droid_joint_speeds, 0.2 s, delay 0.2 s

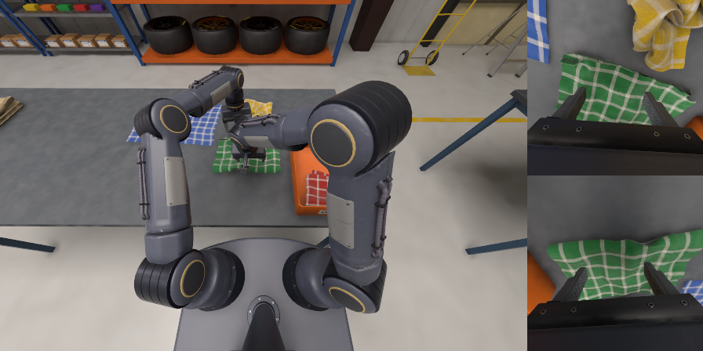R joints -52 44 -17 97 -24 40 54, 466 51 895, 32 0 -95, 0 100 0, 88. L joints -7 60 14 48 -29 85 -144, 616 106 897, -9 -2 -100, 24 -97 -1, 88. Torso joints 452. Base. Head 0 58. Camera 42 1 1451, 53 0 -85, 0 -100 0

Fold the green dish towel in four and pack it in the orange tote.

[-0.10, 0.11, -0.09, 0.02, -0.07, -0.16, 0.15, 0.20, -0.05, 0.14, 0.06, -0.10, -0.06, 0.05, -0.35, 0.20, 0.000, 0.000, 0.000, 0.00, 0.00, 0.00]
